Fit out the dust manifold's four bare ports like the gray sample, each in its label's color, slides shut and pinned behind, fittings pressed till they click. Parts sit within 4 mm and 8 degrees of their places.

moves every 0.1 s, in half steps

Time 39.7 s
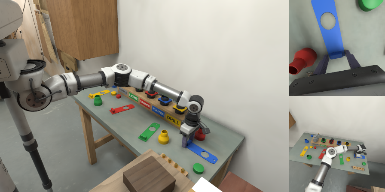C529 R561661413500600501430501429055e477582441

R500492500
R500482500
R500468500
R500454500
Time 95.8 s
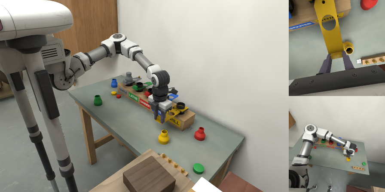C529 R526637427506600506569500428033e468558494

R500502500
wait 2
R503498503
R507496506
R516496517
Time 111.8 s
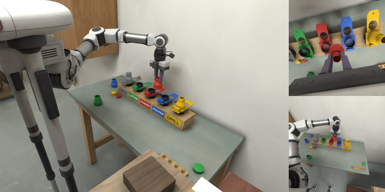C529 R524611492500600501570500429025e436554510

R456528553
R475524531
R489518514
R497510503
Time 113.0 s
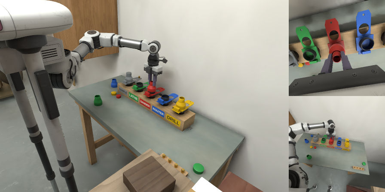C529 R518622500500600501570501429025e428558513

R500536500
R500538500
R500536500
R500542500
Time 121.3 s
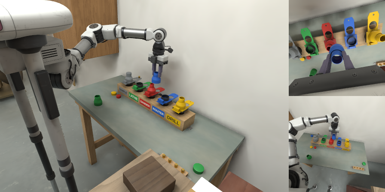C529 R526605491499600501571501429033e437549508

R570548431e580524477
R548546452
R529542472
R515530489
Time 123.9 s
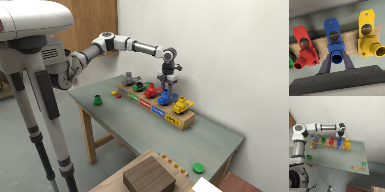C529 R538626479501600502571500429042e451559505

hold
hold
hold
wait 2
R500482500500500500517
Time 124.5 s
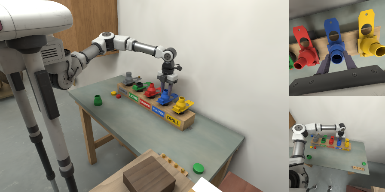C529 R538626479501600502571501429041e451559505

R500466500
R496456502
R490460502
R468476506
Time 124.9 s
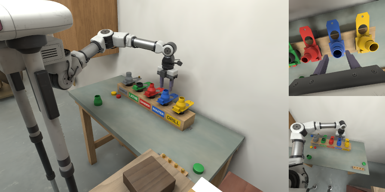C529 R537618479501600502571501430058e449555505

R441492511
R410498519
R385500522
R370502524
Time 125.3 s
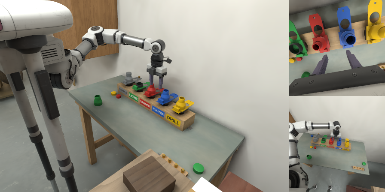C529 R519616483502600502571500429058e432552511

R367504526
R365508526499500503500e364502511
R362516525e362510501
R362528525e359514489
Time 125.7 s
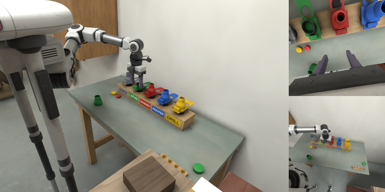C529 R490618489501600502571501430058e403551513

R365536526499498503500e357522479
R365542526e360528467
R365544526e355528452
R365546526
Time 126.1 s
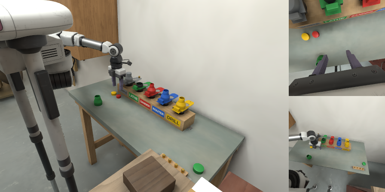C529 R461626494501600502572501430058e372557506

R368544525
R380544522
R397542520
R428542515
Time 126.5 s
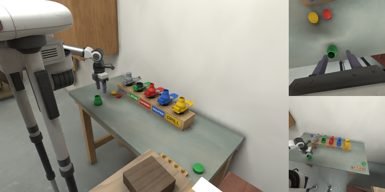C529 R435636499500600502571501430058e346563489

R456538509
R479526503
R494516501
hold
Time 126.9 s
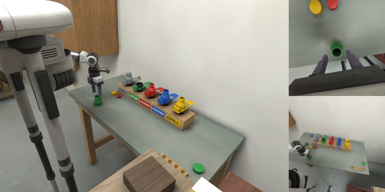C529 R429642500500600502571501430058e341565485

hold
hold
R501508502498500501500
R503518501
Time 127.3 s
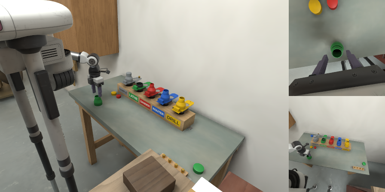C529 R429643501499600501571501430058e342566485

R503532501
R502538499
R500534500
R500522500
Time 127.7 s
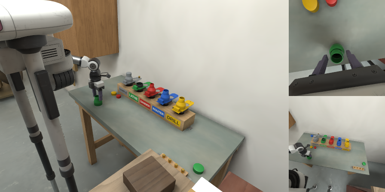C529 R429651501499600501571501430058e343569487

R500510500
hold
R500500500
R500500500500500500466
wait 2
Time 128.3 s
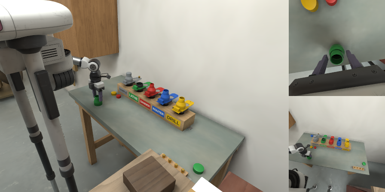C529 R430651501499600501571501430053e343570487

hold
hold
hold
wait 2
R513488505
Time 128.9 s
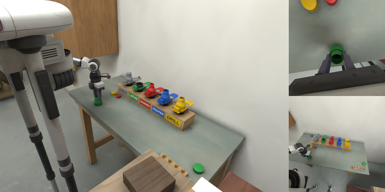C529 R429651501499600501571501430037e343570487

R531474510
R558454517
R582436526
R607424533
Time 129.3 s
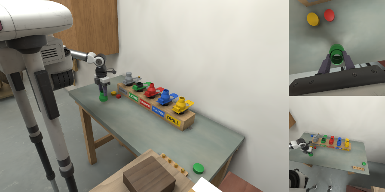C529 R441642504499600501571501430037e353566496

R620420536
R627420537
R627420539
R627426539
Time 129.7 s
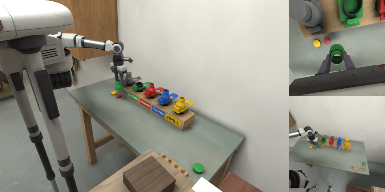C529 R468625512499600500571501430037e378559509

R625438538e620484531
R614460534
R597482529
R567500522
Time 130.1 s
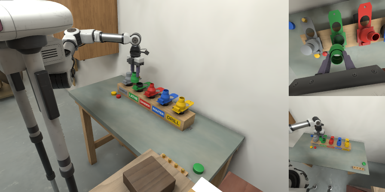C529 R492615519499600500572501430037e402556514

R542510514
R517512508
R503508503
R498504501
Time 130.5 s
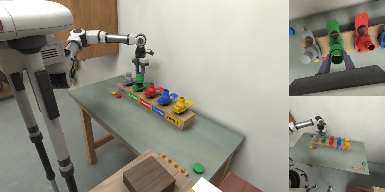C529 R498617521499600501572501430037e408558515

hold
hold
R500514500
R500524500
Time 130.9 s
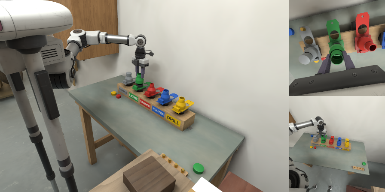C529 R498619521499600501572501430037e408558515

R500526500
R500522500
R500528500
R500534500
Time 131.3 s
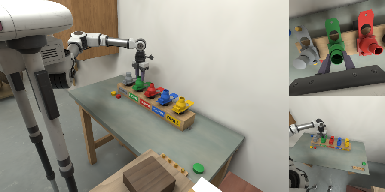C529 R498625521499600501572501430037e408561516

R500538500
R500538500
R500546500
R500548500
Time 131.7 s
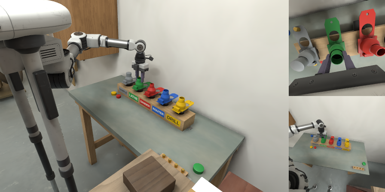C529 R498626521500600501572501430037e408562516

R498550501
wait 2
R500526500
R500506500500500500510
R500502500500500500508
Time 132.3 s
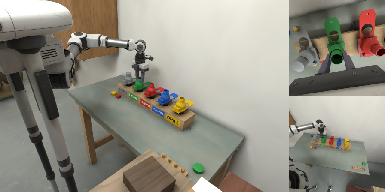C529 R498626521500600501572501430037e408562516

hold
hold
R500500500
hold
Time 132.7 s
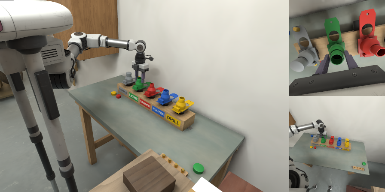C529 R498626521500600501572501430047e407562516

hold
hold
hold
R500494500500500500515
R500484500
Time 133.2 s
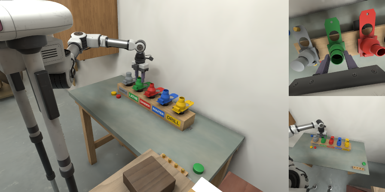C529 R498625521500600501572501430045e407561516

R500472500
R499462503500502500500
R496456511502512499500
R491454524502528499500
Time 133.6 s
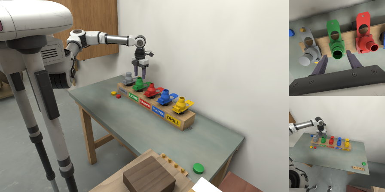C529 R497618522500600502569501428060e407558515

R485454544504550500500
R478460563507570501500
R474470578507584501500
R470484584508594503500
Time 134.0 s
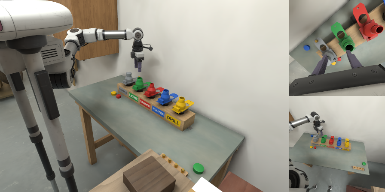C529 R493609534501600505528505404060e403557515

R469494587511600504500
R469504587511600504500
R470518588510600507500
R470534588511598510500
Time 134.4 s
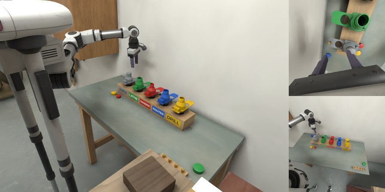C529 R486610553503599510456510411060e400561515

R469552587511598510500
R469562587512600512500
R467570587513598514500
R469572587513596514500
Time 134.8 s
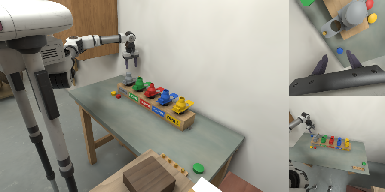C529 R479623571503599515408509463060e399569517

R472574579512588512500
R478572567510576513500
R484568547507554510500
R491560528505534506500
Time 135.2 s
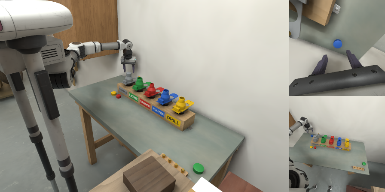C529 R474638586504598519401500517060e401577518

R497544512503516503500
R500526504
R502512499
hold
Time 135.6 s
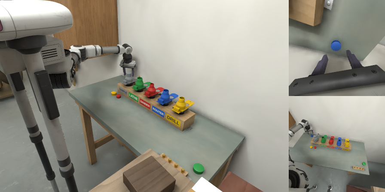C529 R474645587504598520403499524060e402581518

R500500500
hold
R500500500
R500506500
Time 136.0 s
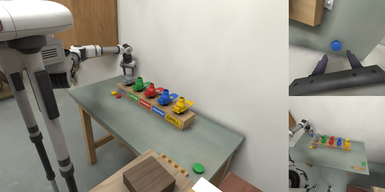C529 R474645587504598520403499524060e402581518

R500516500
R500532500
R502546499
R502552499502502499500
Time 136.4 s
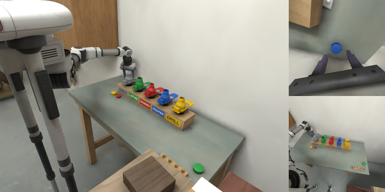C529 R474651587504598520403499524060e402584518

R500550500
R497538499500500500500
R500524500
hold
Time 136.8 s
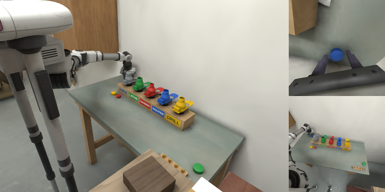C529 R474659587504598521403499524060e403588518

R500504500
hold
R500500500500500500470
hold
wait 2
